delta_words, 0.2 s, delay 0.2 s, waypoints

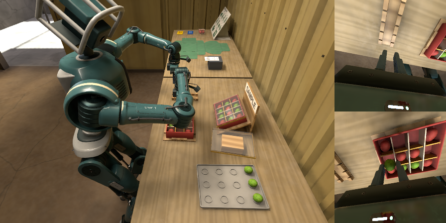R 52 652 854, -1 100 -2, -9 -2 -100, 32. L 23 606 1073, -1 100 -1, -9 -1 -100, 20. Base. Camera 746, -2 62 78, 100 4 0

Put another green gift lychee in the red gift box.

R left 1 down 22 away 4 tipaway 1 cw 1 close 2 L right 0 tipaway 0 B500500500
